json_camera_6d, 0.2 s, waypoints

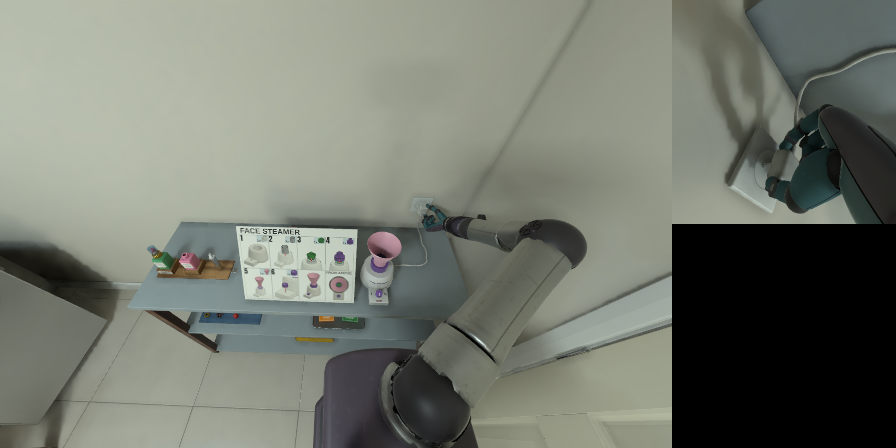R 390 -58 998, -39 -70 60, -2 66 75, 19, tips 15 24 124, 16 72 125, 6 45 62, -10 42 56, -22 41 51. Base. Head 0 49. Camera 874, 0 -66 -75
{"arm": {"position": [0.390, -0.058, 0.998], "rotation": [0.922, -0.281, 0.265, -0.017, 0.656, 0.755], "gripper": 0.019, "thumb": [0.015, 0.024, 0.124], "index": [0.016, 0.072, 0.125], "middle": [0.006, 0.045, 0.062], "ring": [-0.010, 0.042, 0.056], "little": [-0.022, 0.041, 0.051]}, "base": [0.000, 0.000, 0.000], "head": [-0.001, 0.849]}

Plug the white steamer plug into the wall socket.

{"arm": {"position": [0.391, -0.060, 0.999], "rotation": [0.923, -0.280, 0.266, -0.019, 0.656, 0.755], "gripper": 0.004, "thumb": [0.020, 0.063, 0.108], "index": [0.021, 0.031, 0.107], "middle": [0.007, 0.045, 0.062], "ring": [-0.011, 0.043, 0.056], "little": [-0.021, 0.041, 0.052]}, "base": [0.000, 0.000, 0.000], "head": [-0.002, 0.849]}
